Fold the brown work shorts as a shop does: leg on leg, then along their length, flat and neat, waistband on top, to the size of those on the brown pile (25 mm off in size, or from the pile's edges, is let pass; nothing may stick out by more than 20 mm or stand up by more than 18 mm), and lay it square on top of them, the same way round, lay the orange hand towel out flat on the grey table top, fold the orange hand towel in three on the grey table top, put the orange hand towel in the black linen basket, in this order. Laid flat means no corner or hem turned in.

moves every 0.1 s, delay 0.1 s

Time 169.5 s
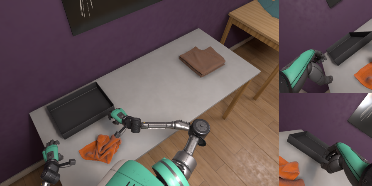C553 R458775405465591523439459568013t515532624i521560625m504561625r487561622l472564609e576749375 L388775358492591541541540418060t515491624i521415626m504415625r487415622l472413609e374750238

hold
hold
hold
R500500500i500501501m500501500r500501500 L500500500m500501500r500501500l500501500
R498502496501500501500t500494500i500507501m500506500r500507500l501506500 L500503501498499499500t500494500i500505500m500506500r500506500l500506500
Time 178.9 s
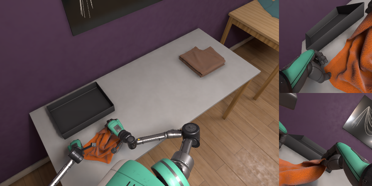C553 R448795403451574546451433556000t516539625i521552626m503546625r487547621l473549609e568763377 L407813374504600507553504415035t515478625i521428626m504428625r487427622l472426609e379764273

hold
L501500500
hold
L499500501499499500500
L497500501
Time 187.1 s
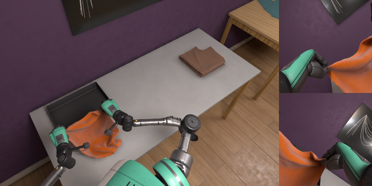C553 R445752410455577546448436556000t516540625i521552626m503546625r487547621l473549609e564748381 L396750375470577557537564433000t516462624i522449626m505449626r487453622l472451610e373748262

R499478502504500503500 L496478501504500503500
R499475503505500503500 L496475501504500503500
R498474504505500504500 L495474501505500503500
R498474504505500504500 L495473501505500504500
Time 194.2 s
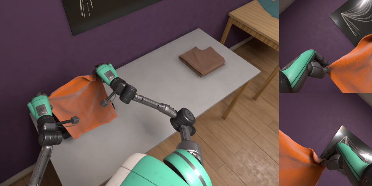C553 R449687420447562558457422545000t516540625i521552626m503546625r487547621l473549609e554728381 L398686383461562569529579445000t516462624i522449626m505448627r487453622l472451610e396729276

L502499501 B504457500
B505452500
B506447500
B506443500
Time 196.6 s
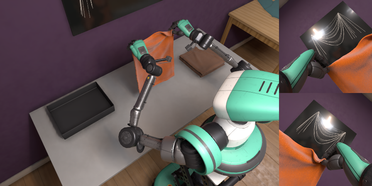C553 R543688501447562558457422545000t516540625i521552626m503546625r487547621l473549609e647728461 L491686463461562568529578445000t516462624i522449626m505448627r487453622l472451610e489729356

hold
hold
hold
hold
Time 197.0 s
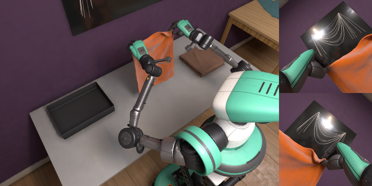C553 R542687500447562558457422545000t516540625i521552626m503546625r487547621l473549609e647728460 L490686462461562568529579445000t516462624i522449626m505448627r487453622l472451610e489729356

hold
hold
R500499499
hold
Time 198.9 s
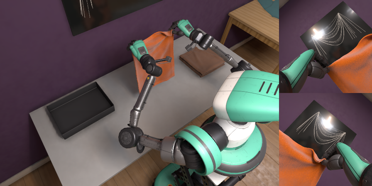C553 R543687501447562558457422545000t516540625i521552626m503546625r487547621l473549609e647727461 L491686463461562568529579445000t516462624i522449626m505448627r487453622l472451610e489729356

R495502503 L495501503
R491505507501500500500 L491502507501500501500
R487507510 L487503511
R485508512502499501500 L485504512501501502500
R484508513502499501500 L483504513
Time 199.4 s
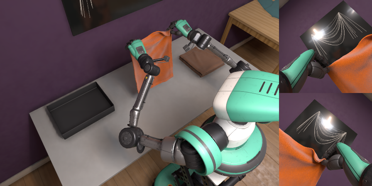C553 R540689503447562558457421544000t516540625i521552626m503546625r487547621l473549609e645728460 L488687465461561569528579446000t516462624i522449626m505448627r487453622l472451610e489730356

R483510514502499500500 L482505514501501502500
R482510515502500500500 L482505515
R482511516503500501500 L481506516501500502500
R482512517503499501500 L481507517502501502500
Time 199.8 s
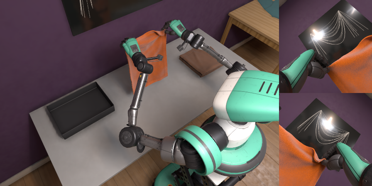C553 R532693509446560559457420542000t516540625i521552626m503546625r487547621l473549609e640730460 L480689471460560570526580446000t516462624i522449626m505448627r487453622l472451610e489730357

R481513519502499501500 L481508518502501502500
R481513520502500501500 L481508519501501502500
R482513520503500501500 L482508520501501503500
R483514521503499501500 L483509521
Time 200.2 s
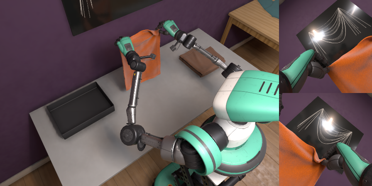C553 R523700518445557561457418538000t516540625i521552626m503546625r487547621l473549609e632731459 L471692480459557571522582447000t516462624i522449626m505448627r487453622l472451610e491729361

R483514522503499501500e486498499 L484510521502500502500e505496511
R484515522 L484510521502500502500
R485514521501500501500 L484510521
R485514521501500501500 L485510521502500501500
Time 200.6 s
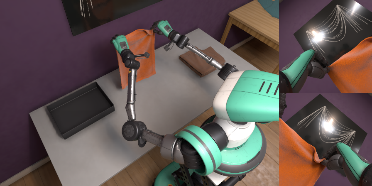C553 R516706527444555562457417535000t516540625i521552626m503546625r487547621l473549609e626730458 L464697489458555573520583448000t516462624i522449626m505448627r487453622l472451610e493727366

R485514521502501501500 L485511521
R486514521 L486511520502500501500
R487514520501500501500 L487511519
R488513519501500502500 L488511517501500501500
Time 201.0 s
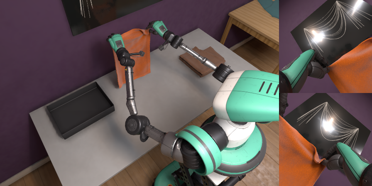C553 R510712536444553563458416534000t516540625i521552626m503546625r487547621l473549609e617729456 L458702498458553574519585450000t516461624i522449626m505448627r487453622l472451610e498725373

R488512517 L488510516501500501500
R489510515502501501500 L489510515
R491510515 L490508514501500501500
R492509513 L491508512
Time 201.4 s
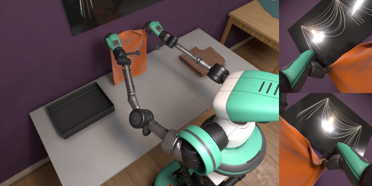C553 R505718542443552564459415532000t516540625i522552626m503546625r487547621l473549609e607725452 L453706505458552574518585451000t516461624i522449626m505448627r487453622l472451610e503721380

R493507511501500501500 L493507510501500501500
R496505505 L497504505
L499501501
R501500500
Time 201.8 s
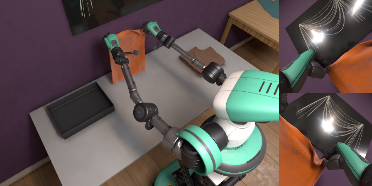C553 R502721546443551564460414532000t516540625i522553626m503546625r487547621l473549609e600720449 L450709508457551575517586452000t516461624i522449626m505448627r487453622l472451610e506718383

hold
hold
hold
hold
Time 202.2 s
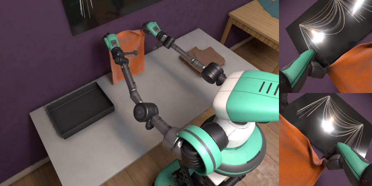C553 R502721546443551564460414532000t516540625i522553626m503546625r487547621l473549609e600720449 L450709508457551575517586452000t516461624i522449626m505448627r487453622l472451610e506718383

R501499500
hold
hold
hold
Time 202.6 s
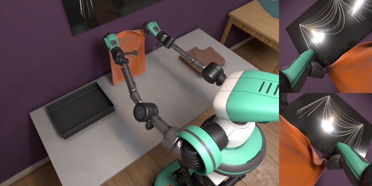C553 R503721546443551565460414532000t516540625i522553626m503546625r487547621l473549609e600720449 L450709508457551575517586452000t516461624i522449626m505448627r487453622l472451610e506718383

hold
hold
hold
hold
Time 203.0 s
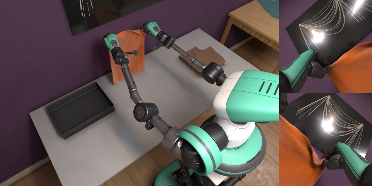C553 R503721546443551565460414532000t516540625i522553626m503546625r487547621l473549609e600720449 L450709508457551575517586452000t516461624i522449626m505448627r487453622l472451610e506718383

hold
hold
hold
hold
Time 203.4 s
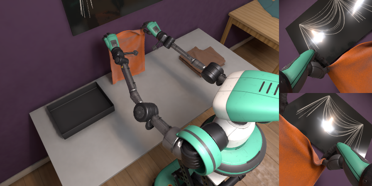C553 R503721546443551565460414532000t516540625i522553626m503546625r487547621l473549609e600720449 L450709508457551575517586452000t516461624i522449626m505448627r487453622l472451610e506718383

hold
hold
hold
hold
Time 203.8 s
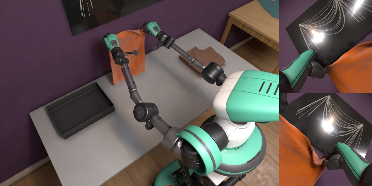C553 R503721546443551565460414532000t516540625i522553626m503546625r487547621l473549609e600720449 L450709508457551575517586452000t516461624i522449626m505448627r487453622l472451610e506718383

hold
hold
hold
hold
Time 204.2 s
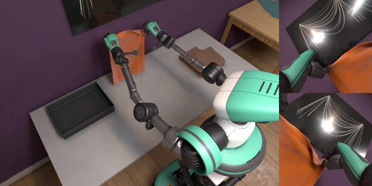C553 R503721546443551565460414532000t516540625i522553626m503546625r487547621l473549609e600720449 L450709508457551575517586452000t516461624i522449626m505448627r487453622l472451610e506718383

hold
hold
hold
hold
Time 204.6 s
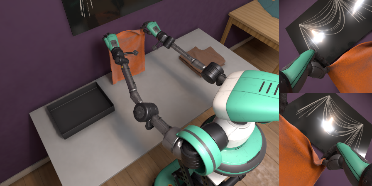C553 R503721546443551565460414532000t516540625i522553626m503546625r487547621l473549609e600720449 L450709508457551575517586452000t516461624i522449626m505448627r487453622l472451610e506718383

hold
hold
R503505497 L503505497
R505511494 L505511493
R507512492499500500500 L507512490
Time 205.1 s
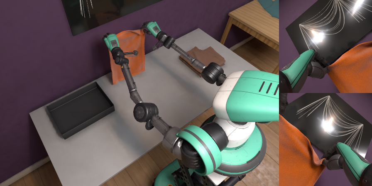C553 R503722545443551565460414532000t516540625i522553626m503546625r487547621l473549609e602724449 L451710508457551575517586451000t516461624i522449626m505448627r487453622l472451610e505722382

R508507490499499500500 L508508488500500499500
R510505486499499500500 L511505485
R512504482498499500500 L512503482499500499500
R514503479498498499500 L514502479
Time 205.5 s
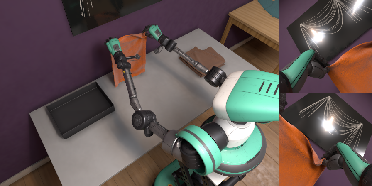C553 R507726541443552564460415533000t516540625i522553626m503546625r487547621l473549609e611734451 L455714502458551574518585451000t516461624i522449626m505448627r487453622l472451610e502731375

R515503479498498499500 L516502478498500499500e489516477
R515505480498498499500 L516504478e490514477
R514506480498498499500 L515506480498500499500
R513510481497498499500e525510502 L514511480498500498500
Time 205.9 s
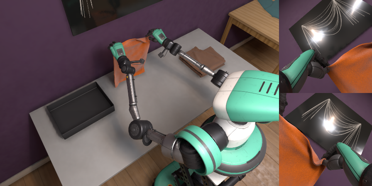C553 R512727533442554561458416534000t516540625i522553626m503546625r487547621l473549609e621739452 L460715494458553573519584450000t516461624i522449626m505448627r487453622l472451610e499736368

R513514482497498499500e523511500 L514515481498500498500
R513518483497499499500e521513497 L513519481498500498500
R513520483497499499500 L513521481498500499500
R512524483497498499500 L513524481498500498500
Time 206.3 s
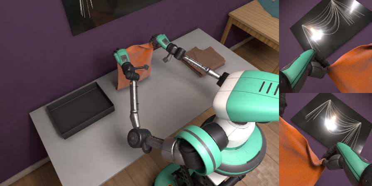C553 R518733526441557558456418537000t516540625i522553626m503546625r487547621l473549609e630744452 L466721486459556572521582447000t516461624i522449626m505448627r487453622l472451610e498743360

R513525483498498499500 L513525481498500498500
R513525482497498499500 L514525481497500498500
R513525482497499499500 L514526480
R513524482497498499500 L514525480498500499500
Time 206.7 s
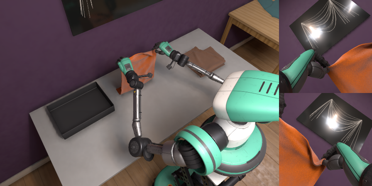C553 R523743518441560554454420539000t516540625i522552626m503546625r487547621l473549609e638750448 L472731478460560570523580445000t516462624i522449626m505448627r487453622l472451610e500751351

R514524482497497499500 L514525480497500498500
R514523482497497499500 L514523480497500498500
R514524482496497499500 L515524480497500498500
R513524482496497499500 L515525480497500498500
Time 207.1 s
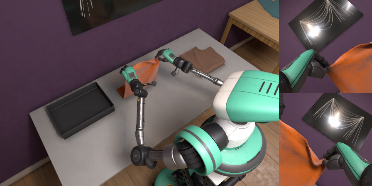C553 R529754509440563549452423541000t516540625i522552626m503546625r487547621l473549609e648756443 L479743469462563567525577442000t516462624i522449626m505448627r487453622l472451610e503758340

R513524482497497498500 L514525480497500498500e505508477
R513524482497497498500 L514524480497500498500
R513524482496496499500 L514524480497500498500
R513524482496496499500 L514525480498500498500
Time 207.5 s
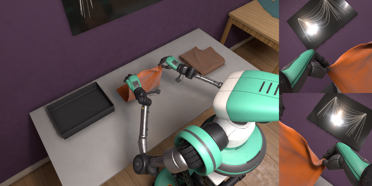C553 R534763502439566544449425543000t516540625i522552626m503546625r487547621l473549609e654758439 L484752462463566565527575439000t516462624i522449626m505448627r487453622l472451610e505761333

R513524483497497499500 L513524481498500498500
R513523483497497499500 L514524481497501498500
R513523483497496499500 L514523481497501498500
R513522484497495498500 L513523481498501499500
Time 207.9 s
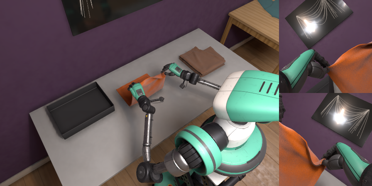C553 R540773495438569538446428544000t516540625i522552626m503546625r487547621l473549609e661760435 L490763453466570563529572436000t516462624i522449626m505448627r487453622l472451610e510764324

R512522485497495498500 L512523482498501499500
R512521485498495499500 L512522483498501499500e507502481
R511521485498495499500 L512521483498501498500
R511520486498496499500 L512521483498501498500
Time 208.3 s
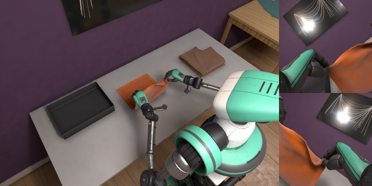C553 R545782488437572531442431542000t516540625i522552626m503546625r487547621l473549609e667760432 L495772446468572561529569434000t516462624i522449626m505449626r487453622l472451610e514766316

R511519486497496499500 L511520484498501499500
R511519486497496499500 L511519485498501499500
R510518487498496498500 L511518486498501499500
R509518489498496498500 L510517486498501499500
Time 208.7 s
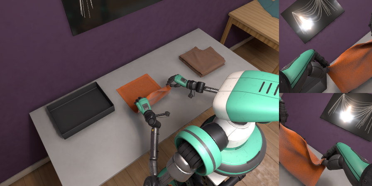C553 R550792481437574523438433541000t516540625i522552626m503546625r487547621l473549609e673759429 L501782438470574560529567431000t516462624i522449626m505449626r487453622l472451610e519766307

R508517489498496499500 L509516487
R508515490498496499500 L508515488499501499500
R508513490499497499500 L508514489498501499500
R507512491499497499500 L508513490
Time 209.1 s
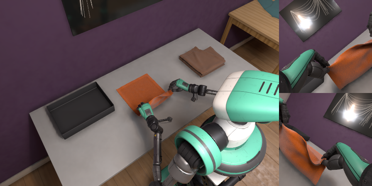C553 R553798477437575519435435540000t516540625i522552626m503546625r487547621l473549609e675758428 L504788434472576559529565430000t516462624i522449626m505449626r487453622l472451610e522767303

R505511492 L507511491499500499500
R503507496499498500500 L504507494
hold
hold
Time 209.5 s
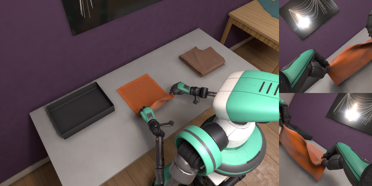C553 R556802473437576516433436538000t516540625i522552626m503546625r487547621l473549609e677758427 L507792430473577558529564429000t516462624i522449626m505449626r487453622l472451610e526767300

hold
hold
hold
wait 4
R502502497500500499500 L502503497
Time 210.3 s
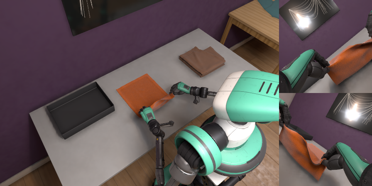C553 R555802473437576515433436538000t516540625i522552626m503546625r487547621l473549609e677758427 L507792430473577558529564429000t516462624i522449626m505449626r487453622l472451610e526767300

R504505495 L504507493499500499500e502497494
R505507493500499499500 L506510491e503497492
R505508493500498499500 L507511490499501499500e506498491
R506510491500498498500 L508513488498501499500e510499490
